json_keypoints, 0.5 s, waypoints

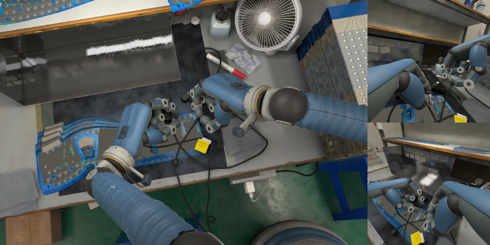R 726 397 106, -22 37 -90, 95 30 -10, 0, tips 30 61 177, 34 86 179, 11 72 101, -19 70 89. L 754 482 59, 17 -69 -71, -97 3 -26, 4, tips 26 -53 198, 29 -96 200, 11 -70 120, -18 -64 106. Camera 495 495 1066, 23 -4 -97, -18 -98 0
{"right": {"points": [751.6, 353.1, 214.6, 716.2, 394.2, 107.0, 735.2, 400.2, 105.0], "thumb": [30.0, 61.4, 176.5], "index": [33.6, 86.2, 178.9], "middle": [11.1, 71.8, 100.5], "ring": [-19.1, 69.6, 89.3]}, "left": {"points": [733.3, 564.6, 143.6, 742.2, 482.6, 55.6, 765.0, 482.0, 61.7], "thumb": [26.3, -53.4, 198.0], "index": [29.0, -96.1, 200.1], "middle": [11.0, -69.7, 120.0], "ring": [-18.4, -64.5, 106.5]}}

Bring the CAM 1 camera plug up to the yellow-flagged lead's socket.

{"right": {"points": [751.7, 353.1, 214.8, 716.1, 394.1, 107.2, 735.2, 400.2, 105.1], "thumb": [32.2, 70.6, 171.8], "index": [35.2, 77.4, 174.1], "middle": [11.1, 72.3, 99.8], "ring": [-19.4, 69.7, 88.7]}, "left": {"points": [739.0, 566.0, 144.9, 744.2, 485.2, 55.8, 763.3, 483.1, 61.0], "thumb": [26.3, -57.9, 198.0], "index": [29.5, -91.6, 200.1], "middle": [11.0, -69.7, 120.2], "ring": [-18.4, -64.5, 106.3]}}
